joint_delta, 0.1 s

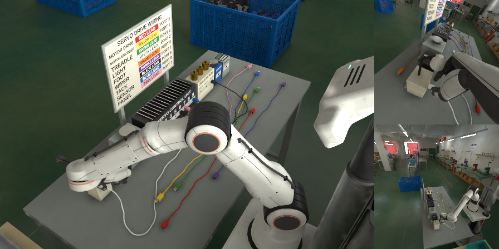R joints -26 33 94 -66 79 123, 668 118 99, 27 -1 -96, -1 -100 1, 9, tips 17 45 176, 22 86 179, 9 64 90, -14 61 80, -32 59 73. Torso joints 516. Base. Camera -9 609 1095, 40 -62 -67, -84 -54 -1

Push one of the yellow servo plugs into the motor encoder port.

R500451558480457482517t503489501i499512499m500499509r500498506l501498506 B500500500
